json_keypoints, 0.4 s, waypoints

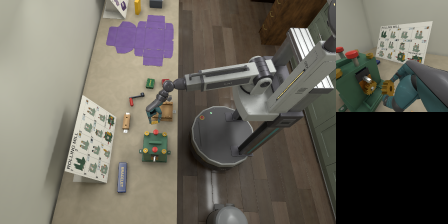R 674 221 114, -11 66 -74, 98 18 1, 16, tips 15 20 122, 15 69 123, 7 33 70, -8 29 64, -17 31 57. Base. Camera 688 820 1370, -7 -47 -88, -100 3 6
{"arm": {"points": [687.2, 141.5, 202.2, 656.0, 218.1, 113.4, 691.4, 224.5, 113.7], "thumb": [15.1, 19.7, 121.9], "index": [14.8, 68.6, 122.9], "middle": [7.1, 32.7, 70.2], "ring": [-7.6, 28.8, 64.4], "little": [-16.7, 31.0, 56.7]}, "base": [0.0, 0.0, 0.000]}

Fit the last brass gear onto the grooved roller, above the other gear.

{"arm": {"points": [664.1, 149.9, 183.5, 653.6, 250.1, 117.4, 674.6, 250.3, 117.6], "thumb": [17.3, 44.3, 114.9], "index": [19.0, 44.9, 117.0], "middle": [7.1, 32.7, 70.1], "ring": [-7.9, 28.6, 63.7], "little": [-16.1, 31.0, 57.4]}, "base": [-0.2, 0.2, 0.000]}
